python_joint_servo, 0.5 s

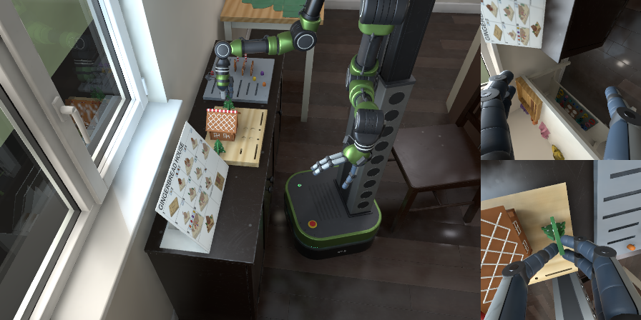R joints 4 7 84 30 -84 111, 509 -216 933, -13 -12 -98, -41 -90 16, 2, tips 0 -11 145, 12 8 146, -12 8 146. L joints 71 -24 137 0 -105 -71, 250 449 1091, 68 10 -73, -74 8 -67, 126, tips 0 75 145, 12 -74 147, -12 -74 147. Torso joints 819. Base. Camera 631 1220 2161, -7 -65 -76, -98 17 -5
right.servo_j([0.073, 0.127, 1.470, 0.520, -1.460, 1.933])
right.gripper.move(0.002)
right.move_thumb(0.000, -0.011, 0.145)
right.move_index(0.012, 0.008, 0.146)
right.move_middle(-0.012, 0.008, 0.146)
left.servo_j([1.238, -0.418, 2.390, 0.001, -1.835, -1.238])
left.gripper.move(0.126)
left.move_thumb(0.000, 0.075, 0.145)
left.move_index(0.012, -0.074, 0.147)
left.move_middle(-0.012, -0.074, 0.147)
torso.move(0.819)
base.move(0.000, 0.000, 0.000)

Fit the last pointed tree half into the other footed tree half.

right.servo_j([0.074, 0.129, 1.448, 0.521, -1.443, 1.922])
right.gripper.move(0.000)
right.move_thumb(0.000, -0.006, 0.143)
right.move_index(0.012, 0.005, 0.145)
right.move_middle(-0.012, 0.003, 0.144)
